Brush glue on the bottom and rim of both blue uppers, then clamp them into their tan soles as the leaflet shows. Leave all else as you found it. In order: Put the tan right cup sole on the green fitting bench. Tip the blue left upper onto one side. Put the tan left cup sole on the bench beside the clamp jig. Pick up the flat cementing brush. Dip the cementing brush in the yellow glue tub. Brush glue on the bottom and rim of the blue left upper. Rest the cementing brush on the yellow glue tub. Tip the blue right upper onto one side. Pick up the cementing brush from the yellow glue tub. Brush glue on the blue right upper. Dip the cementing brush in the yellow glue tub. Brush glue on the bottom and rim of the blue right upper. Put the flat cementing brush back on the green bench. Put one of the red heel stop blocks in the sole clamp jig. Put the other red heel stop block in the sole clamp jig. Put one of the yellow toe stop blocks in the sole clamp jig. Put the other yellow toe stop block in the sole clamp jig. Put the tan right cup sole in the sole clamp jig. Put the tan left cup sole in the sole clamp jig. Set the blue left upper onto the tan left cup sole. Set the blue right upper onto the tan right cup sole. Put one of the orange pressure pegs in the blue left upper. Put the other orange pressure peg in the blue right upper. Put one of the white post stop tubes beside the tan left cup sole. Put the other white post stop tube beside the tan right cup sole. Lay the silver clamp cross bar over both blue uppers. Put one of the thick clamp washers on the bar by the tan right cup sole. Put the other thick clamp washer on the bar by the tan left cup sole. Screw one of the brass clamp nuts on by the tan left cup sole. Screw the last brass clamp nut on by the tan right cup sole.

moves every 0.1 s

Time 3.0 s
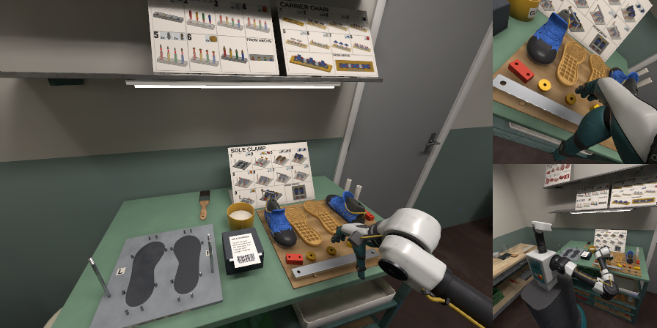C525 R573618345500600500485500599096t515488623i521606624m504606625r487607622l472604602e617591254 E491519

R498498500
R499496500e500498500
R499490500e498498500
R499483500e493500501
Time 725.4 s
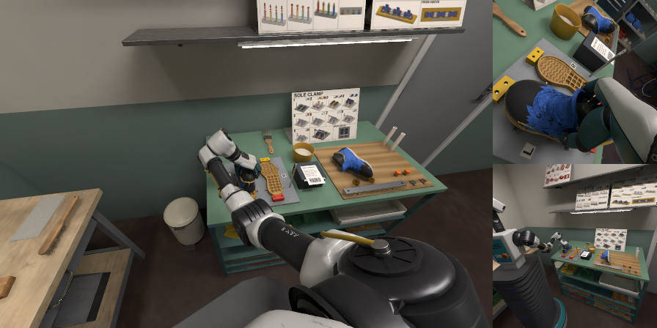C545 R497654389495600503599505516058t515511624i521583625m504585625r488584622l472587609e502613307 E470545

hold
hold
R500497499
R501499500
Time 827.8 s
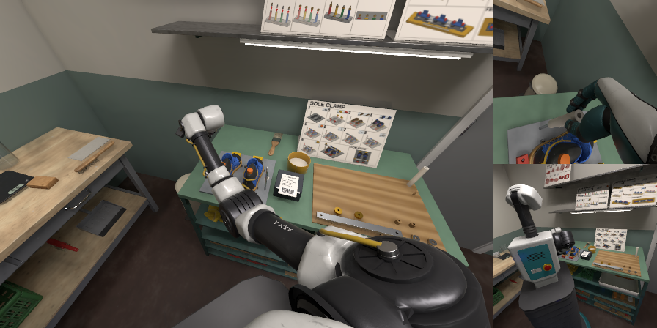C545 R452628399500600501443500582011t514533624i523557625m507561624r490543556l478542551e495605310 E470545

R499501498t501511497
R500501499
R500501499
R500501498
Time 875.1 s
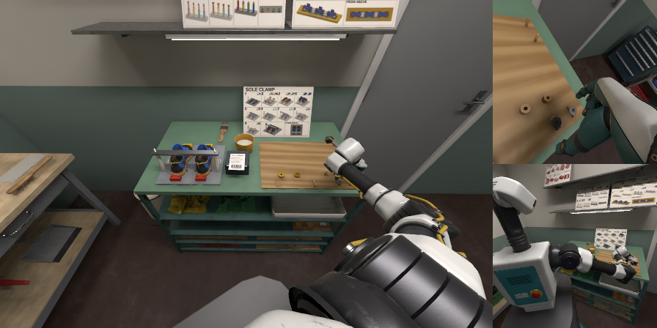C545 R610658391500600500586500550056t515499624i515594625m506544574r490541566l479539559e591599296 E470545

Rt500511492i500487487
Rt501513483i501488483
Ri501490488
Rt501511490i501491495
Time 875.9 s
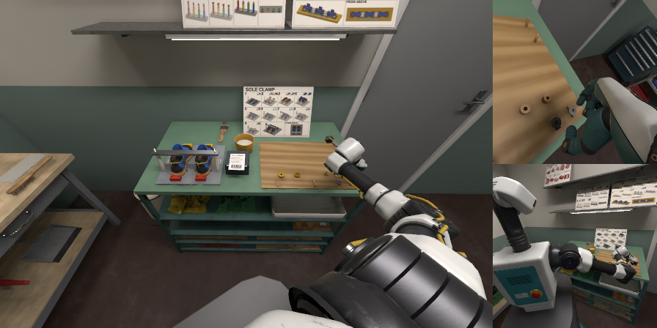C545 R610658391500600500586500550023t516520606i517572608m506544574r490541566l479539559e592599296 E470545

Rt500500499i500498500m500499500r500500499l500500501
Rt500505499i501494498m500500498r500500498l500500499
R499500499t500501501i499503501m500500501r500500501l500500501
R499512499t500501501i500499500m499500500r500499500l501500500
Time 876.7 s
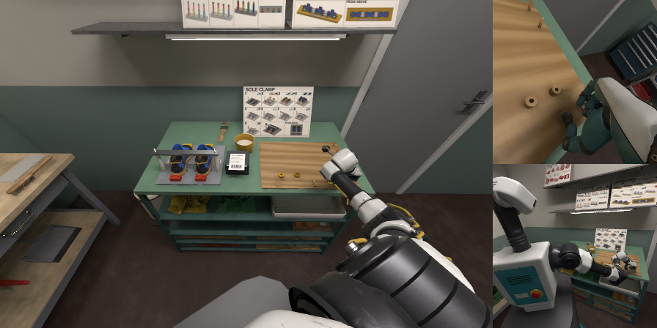C545 R611672391499600500587501550020t516522606i517572607m506544574r490540566l479539559e583607297 E470545

R499523499
R499513499
hold
hold
hold
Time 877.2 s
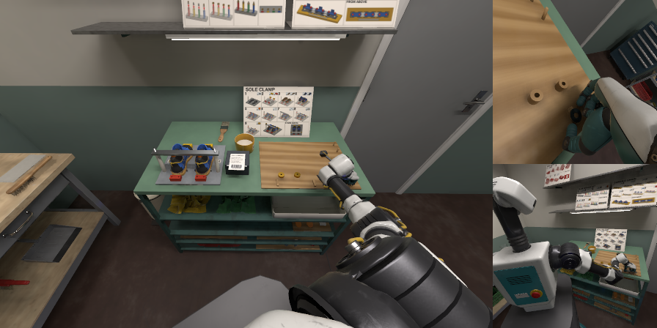C545 R610677391500600500587500550020t516522606i517572607m506544574r490540566l479539559e578611299 E470545

hold
Rt501505500i501495500
hold
Ri501495500
Ri500495500
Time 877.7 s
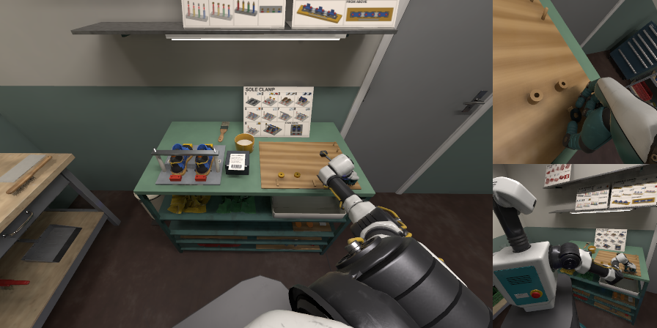C545 R611677391500600500587500550013t517527606i518567607m506544574r490540566l479539559e578611299 E470545

Rt500501500i500495500
Rt500502500i500495500
Rt500503500i500495500
Rt500500499i500499500
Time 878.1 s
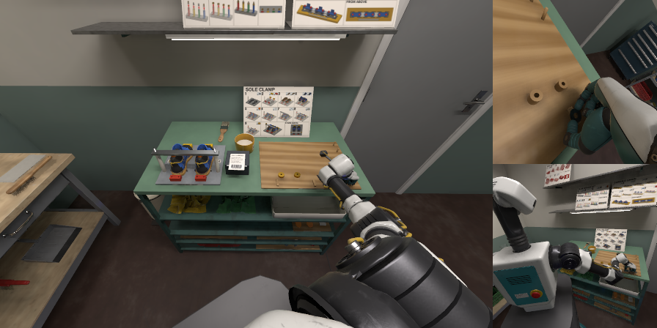C545 R611677391500600500587500550010t517528607i518562608m506544574r490540566l479539559e578611299 E470545

Rt500502498i500498498m500500498r500500499l500500499
Rt501504498i501496497m500500497r500500497l500500497
Rt501504499m500500497
Rt501504499i501495498m500500497r500500497
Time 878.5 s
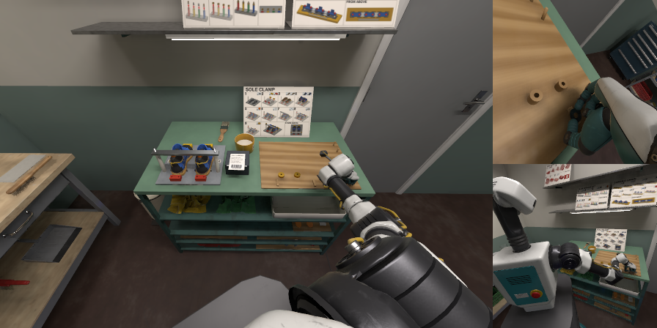C545 R611677391500600500587500550008t518530606i518562607m506544572r490540563l479539557e578611299 E470545

Rt500503499i501495499m500500497r500500497l501500498
Rm500500497l501501498
Rm500500497r500500497l501501498
Rm500500497r500500497l500500498
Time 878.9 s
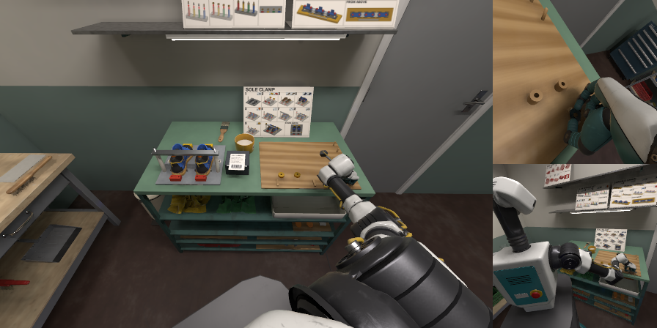C545 R611677391500600500587500550008t518530606i518562608m506544568r490540560l479540555e578611299 E470545

R499497499
R499493499m500500497r500501498l500500498
R497486499
R492480500500499500500
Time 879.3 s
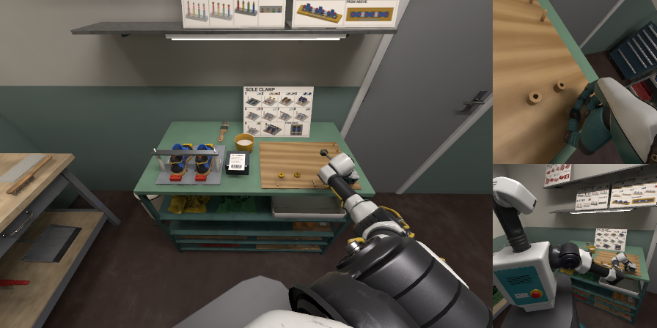C545 R610675391500600500587500549008t518530607i518562608m506544564r491541558l479540552e580610298 E470545

R479478502499495500500m500501498r499501499l500501499
R460480506499491500500
R446482509498488500500
R438482510498486500500r500501499l500501499
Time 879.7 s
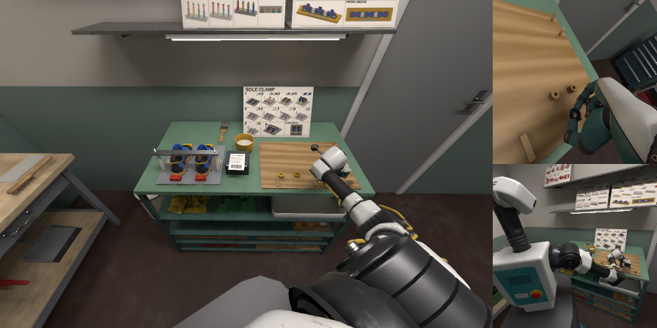C545 R596667393500600498581501559008t518530607i518562608m506545563r490542557l479541552e579611298 E470545

R436480509499486500500
R436480508500486501500
R437480508500485501500
R438480508500485501500
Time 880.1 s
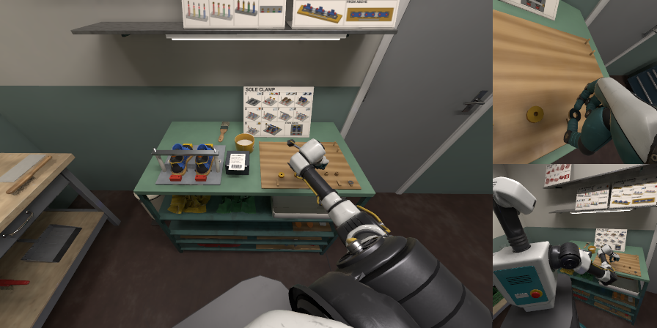C545 R570660397500600498567501574008t518530607i518562608m506545563r490542556l478542551e569617300 E470545

R436480508500485501500
R436480508501485501500
R436480509501485500500
R437480509500485500500
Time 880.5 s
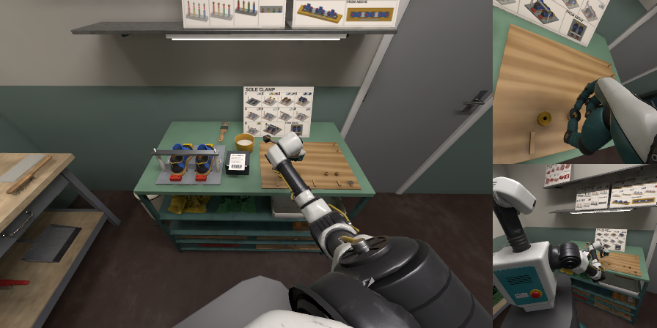C545 R543652401500600499549501587008t518530607i518562608m506545563r490542556l478542551e551621304 E470545

R437481508500485500500
R437481507500486500500
R437480507500486500500
R436479507500486500500
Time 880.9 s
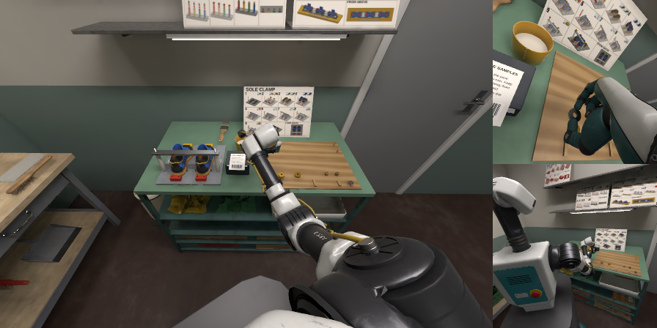C545 R517644405501600498530502595008t518530607i518562608m506545563r490542556l478542551e530620308 E470545

R437480507500485500500
R436480507500485501500
R437481508500485501500
R437480508501486501500
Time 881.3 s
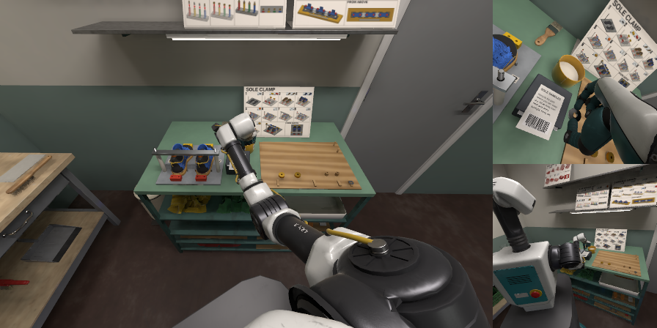C545 R491637408501600498509502600008t518530607i518562608m506545563r490542556l478542551e511613312 E470545

R438480507501486501500
R438480505501485501500
R448485503502487500500
R462494502502491500500
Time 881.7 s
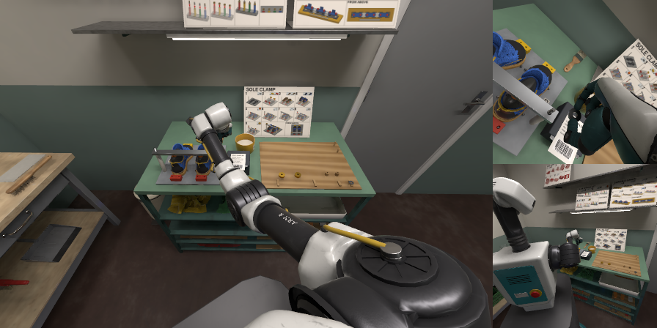C545 R467630411501600499488501599008t518530607i518562608m506545563r490542556l478542551e497601315 E470545

R479501500501495501500
R491501499
hold
hold
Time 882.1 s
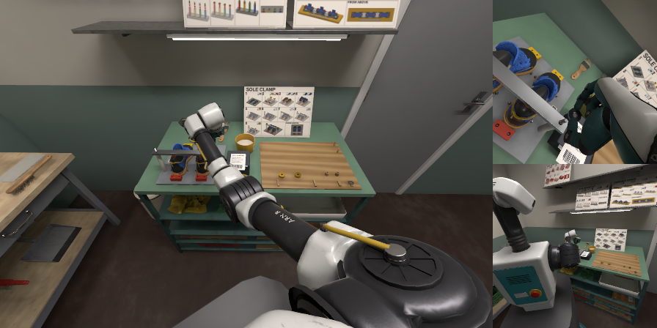C545 R461631412500600500484500599008t518530607i518562608m506545563r490542556l478542551e495599316 E470545

hold
R501506497499500502500
R502513497497500504500
R504515497497500503500
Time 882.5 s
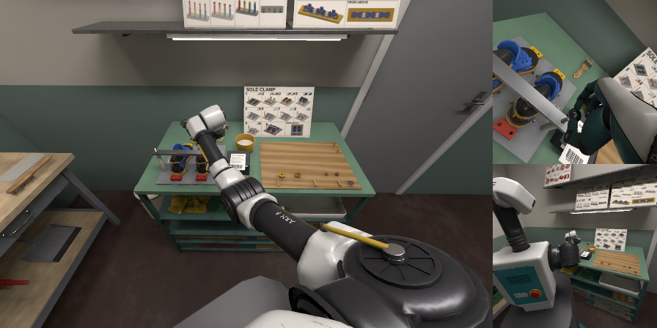C545 R461634412497600498484502599008t518530607i518562608m506545563r490542556l478542551e496600316 E470545

R502511498498500502500
R500506498
hold
hold
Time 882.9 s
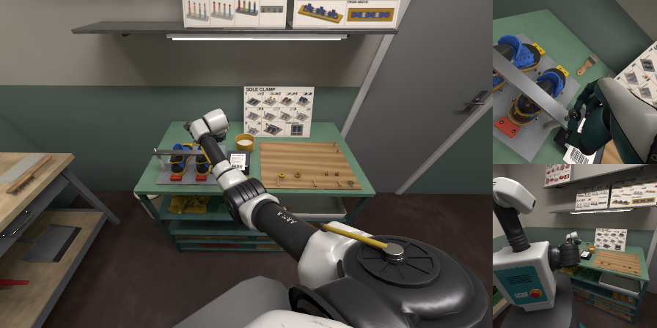C545 R462637411496600496484503599008t518530607i518562608m506545563r490542556l478542551e497601316 E470545

R500498498
hold
R500499498
R500501498
R500503498
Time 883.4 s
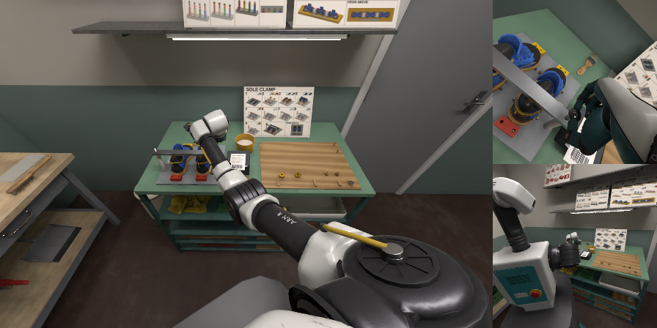C545 R462638411496600496484503599008t518530607i518562608m506545563r490542556l478542551e497601315 E470545

R499504499
R499504499
R500505498
R500504498
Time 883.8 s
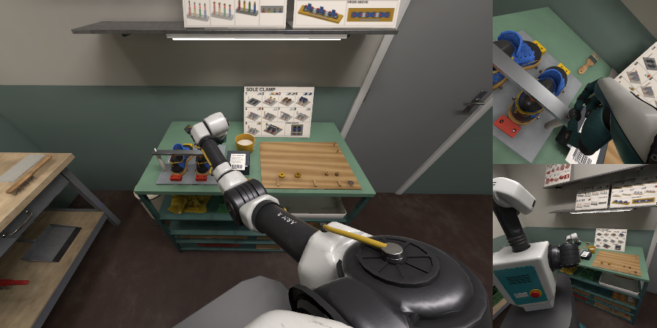C545 R462641411496600496484503599008t518530607i518562608m506545563r490542556l478542551e497601315 E470545

R500504498
R500504498
R500504498
R500505498
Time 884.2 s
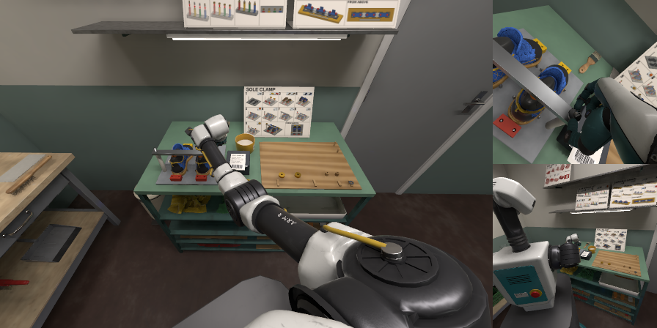C545 R462643411496600496484503599008t518530607i518562608m506545563r490542556l478542551e498602315 E470545

R500505498
R500503498
hold
hold
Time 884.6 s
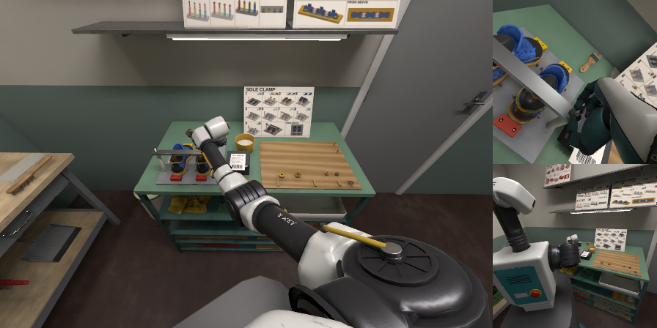C545 R462644411496600496484503599008t518530607i518562608m506545563r490542556l478542551e498602315 E470545

Rt500501499i500497498
Rt500499500i500499500
Rt500498500i500502500
Rt500495501i500504500
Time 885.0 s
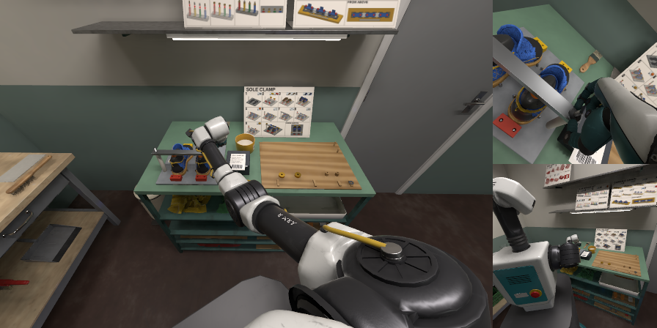C545 R462644411496600496484503599010t518529607i518563608m506545563r490542556l478542551e498602315 E470545

Rt499491500i499510500m500499503r500499502l500499501
Rt499493500i498511500m500499507r500497503l501497503
R499498499i498510500m500499509r500498506l500499504
Ri499504500r500499504l500499503
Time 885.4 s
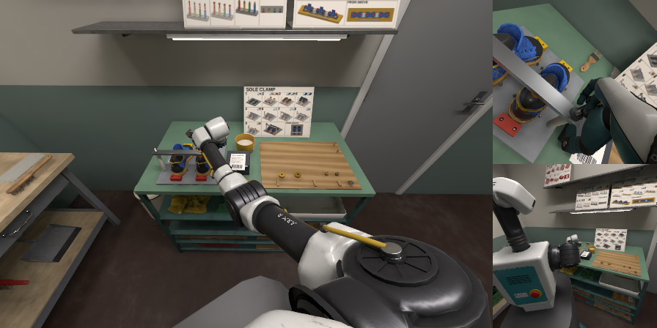C545 R462645411496600496484504599023t517521607i516575607m506543570r490540561l478540554e498602315 E470545

R500489499i500499500m500500505r500500503l500501504
R501476498i500497501r500500502l501499504
R513472498500503500500r500500502l501499504
R536482497499508499500i500499500r500500502
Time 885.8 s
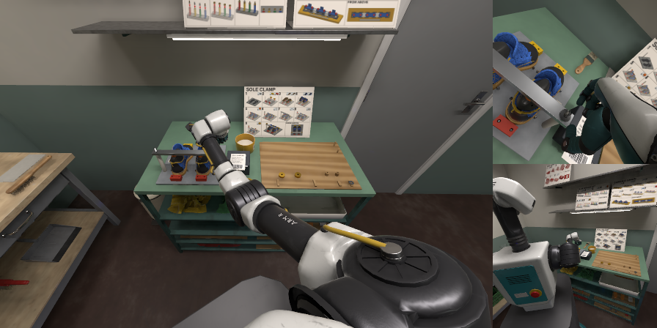C545 R466637411495600496487503599022t517521607i516573608m506543574r490540564l479539559e498602315 E470545

R555496495499512499500r500500502
R562503493499513499500r500500502
R564506491499513498500
R563507490499513498500
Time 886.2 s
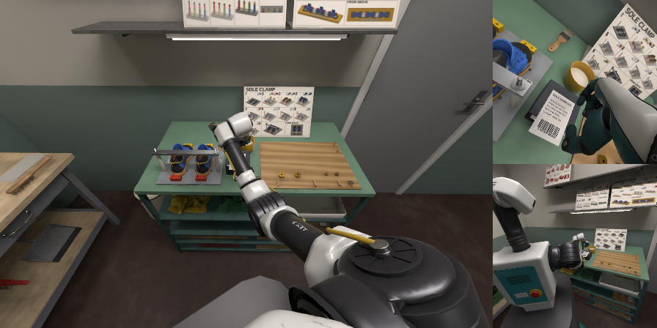C545 R491639408496600496506505600022t517521607i517572608m506543574r490540566l479539559e512612313 E470545

R562507490500514499500
R562507490500514499500
R563507490500513499500
R563507491500513499500
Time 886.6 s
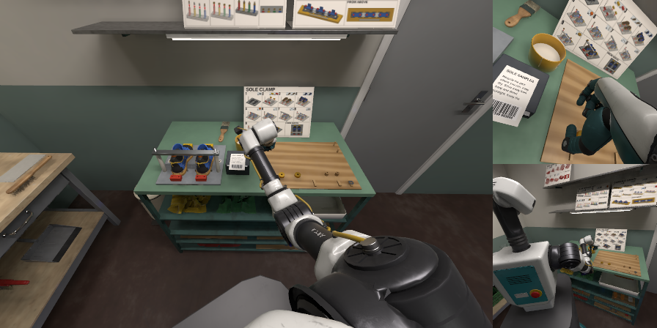C545 R518643405497600496525504597022t517521607i517572608m506543574r490540566l479539559e531619310 E470545

R563507491500513499500
R562507491500513500500
R563507491500513499500
R563507491500513499500
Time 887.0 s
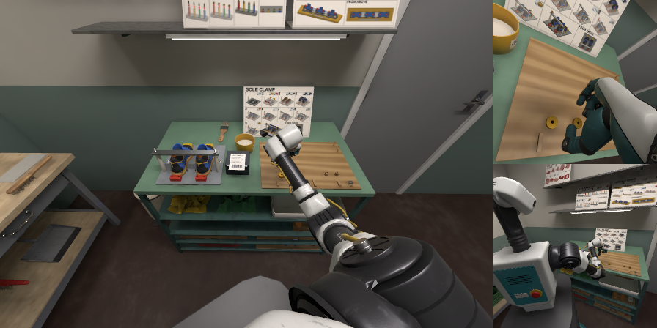C545 R544647402497600497543504590022t517521607i517572608m506543574r490540566l479539559e553619306 E470545

R563507491500513499500
R564506491500514499500
R563506491499514498500
R562506491499514498500
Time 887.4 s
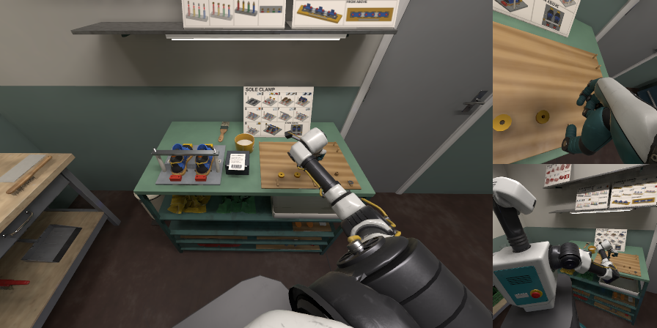C545 R570650399498600497560504580022t517521607i517572608m506543574r490540566l479539559e573613302 E470545

R563507491499514498500
R563507492500514498500
R563508492500513499500
R562507491501513499500
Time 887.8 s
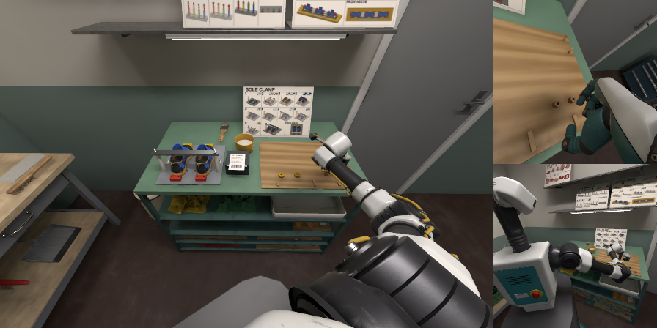C545 R597654396499600497575503567022t517521607i517572608m506543574r490540566l479539559e587603299 E470545

R562506490501513499500
R561506488502513498500
R554504489502512498500
R541502490502509499500
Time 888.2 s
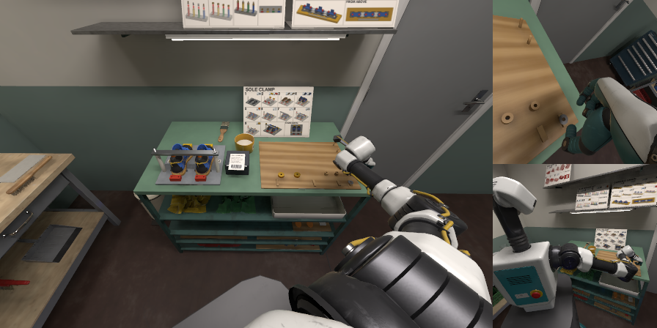C545 R621657392500600499585501553022t517521607i517572608m506543574r490540566l479539559e593595298 E470545

R526499493501506499500
R511498496
hold
hold
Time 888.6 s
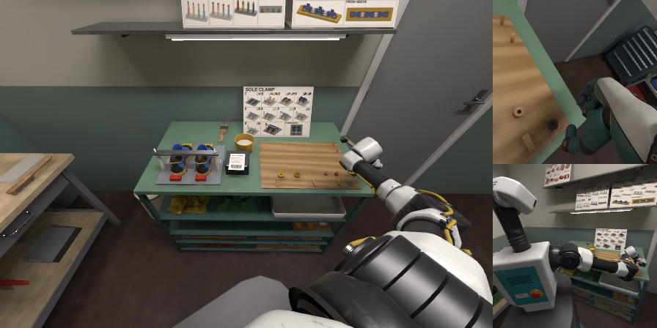C545 R626657391500600500587500549022t517521607i517572608m506543574r490540566l479539559e594594298 E470545

hold
R499498498
hold
R498505498t500501500i500499500
R496518498501500500500
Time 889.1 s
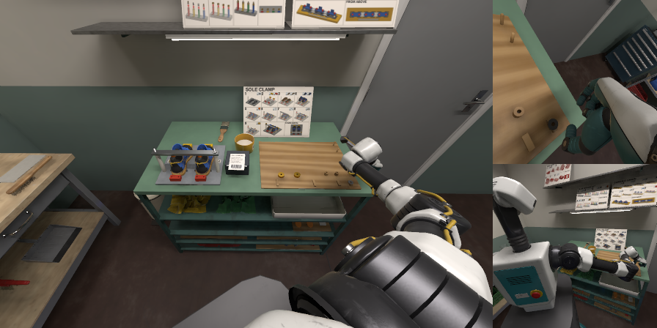C545 R626658391501600500587500550022t517521607i517572608m506543574r490540566l479539559e593595298 E470545

R494529498
R494533499
R496531499500500500500
R497527498
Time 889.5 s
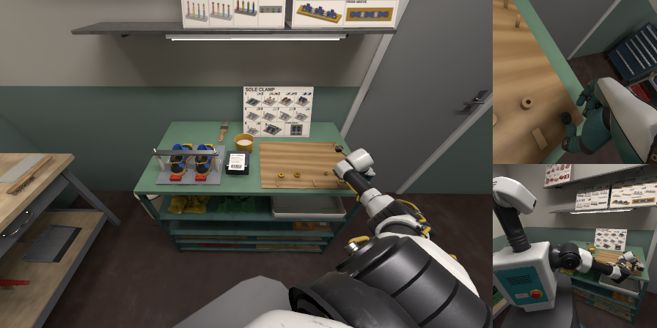C545 R624672390500600500587500549021t517522607i517572607m506543574r490540566l479539559e584605300 E470545

R498518498
R498508498
hold
hold
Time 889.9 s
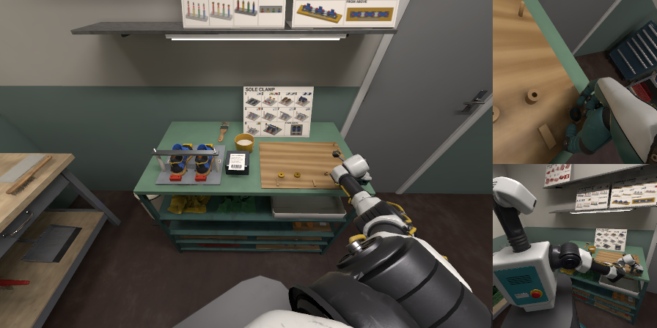C545 R624677390500600500587500549021t517522607i517572607m506543574r490540566l479539559e580607302 E470545

hold
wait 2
R499496499
hold
hold
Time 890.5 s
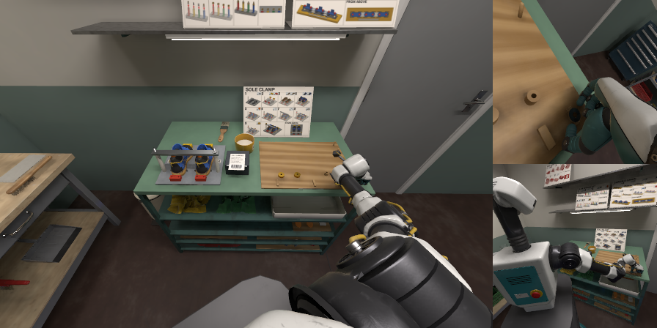C545 R624677390500600500587500549021t517522607i517572607m506543574r490540566l479539559e580607302 E470545

hold
Rt500505499i500495500
hold
Ri501495500
Ri501495500
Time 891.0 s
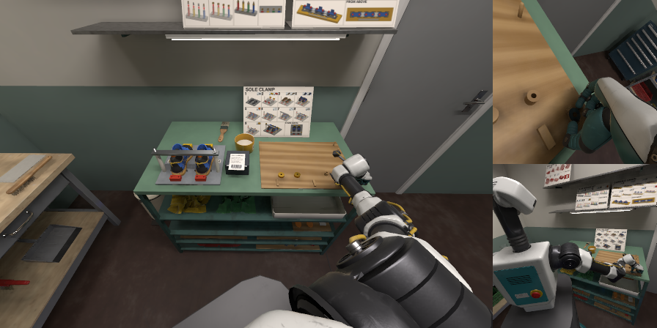C545 R624677390500600500587500549013t517527606i517566608m506543574r490540566l479539559e580607301 E470545

Rt501501500i501495500
Rt500502500i500495500
Rt500503500i500495500
Rt500501500i500495500
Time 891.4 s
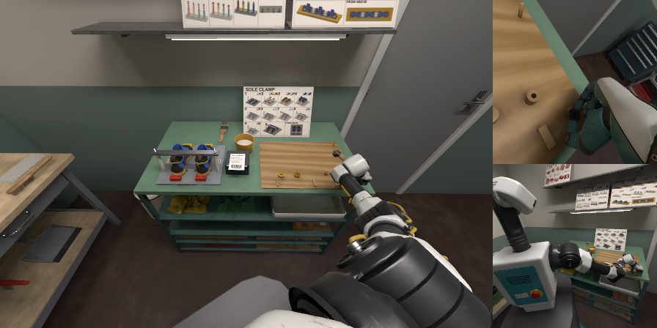C545 R624677390500600500587500549009t517528606i518562608m506543574r490540566l479539559e580607302 E470545

Ri500498499
Rt501504498i501497497m500500497r500501498l500500498
Ri501496497r500500497l501500497
Rt500505498i501495498m500500497
